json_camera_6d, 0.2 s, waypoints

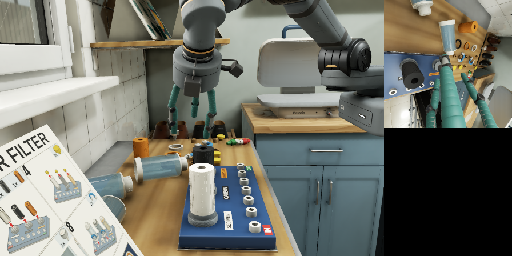R -1 -8 775, -6 71 70, -78 -47 40, 75. Base. Camera 1207, -3 -97 -24
{"arm": {"position": [-0.001, -0.008, 0.775], "rotation": [-0.618, 0.524, -0.585, -0.783, -0.472, 0.405], "gripper": 0.075}, "base": [0.000, 0.000, 0.000]}

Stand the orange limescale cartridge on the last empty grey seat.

{"arm": {"position": [-0.035, -0.005, 0.828], "rotation": [-0.784, 0.333, -0.525, -0.617, -0.517, 0.594], "gripper": 0.075}, "base": [0.000, 0.000, 0.000]}
